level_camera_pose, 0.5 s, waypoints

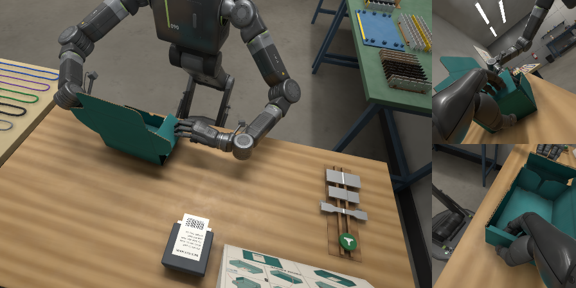R -341 736 617, 0 92 40, 95 13 -29, 4, tips 19 38 122, 21 57 123, 5 58 123, -13 57 121, -27 59 109. L -74 684 522, -69 67 26, 63 74 -23, 60, tips 15 -12 124, 21 -85 125, 4 -89 125, -13 -83 122, -28 -86 110. Base. Camera 762, 4 82 57, 100 -5 0
R415684404500592540595513471004t500500500i500500500m500500500r500500500l500500500 L482671380431567526563574477060t500500500i500500500m500500500r500500500l500500500 B500500500

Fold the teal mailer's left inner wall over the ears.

R415685404500592539595513471000t500521491i499491497m500497499r500498500l499500500 L474671383428564527560577478052t501493499i500505500m500504500l500501500
